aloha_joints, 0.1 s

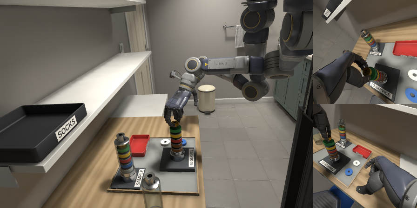R joints 37 0 4 103 43 -94 -38, 375 -267 180, -9 41 -91, 98 21 0, 44, tips 15 7 125, 16 87 126, 6 44 74, -10 40 66, -21 39 60. L joints -94 59 87 80 -93 -72 69, 424 -28 212, 0 0 -100, -66 -75 0, 23, tips 15 -28 124, 23 -67 125, 5 -66 124, -10 -43 56, -22 -42 51. Torso joints 755. Base. Camera 346 735 632, 18 -90 -40, -98 -15 -10
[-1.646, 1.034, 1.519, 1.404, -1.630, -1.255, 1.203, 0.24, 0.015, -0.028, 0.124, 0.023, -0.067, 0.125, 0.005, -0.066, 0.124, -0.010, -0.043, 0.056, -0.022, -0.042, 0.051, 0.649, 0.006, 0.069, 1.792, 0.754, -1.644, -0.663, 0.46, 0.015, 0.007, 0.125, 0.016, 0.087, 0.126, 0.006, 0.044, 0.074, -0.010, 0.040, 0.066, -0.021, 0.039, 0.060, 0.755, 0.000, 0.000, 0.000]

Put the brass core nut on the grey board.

[-1.650, 1.045, 1.509, 1.423, -1.634, -1.265, 1.184, 0.08, 0.018, -0.056, 0.113, 0.021, -0.054, 0.121, 0.005, -0.054, 0.119, -0.010, -0.044, 0.055, -0.021, -0.041, 0.051, 0.649, 0.006, 0.069, 1.793, 0.754, -1.644, -0.663, 0.46, 0.015, 0.007, 0.125, 0.016, 0.087, 0.126, 0.007, 0.044, 0.074, -0.010, 0.040, 0.066, -0.021, 0.039, 0.059, 0.755, 0.000, 0.000, 0.000]
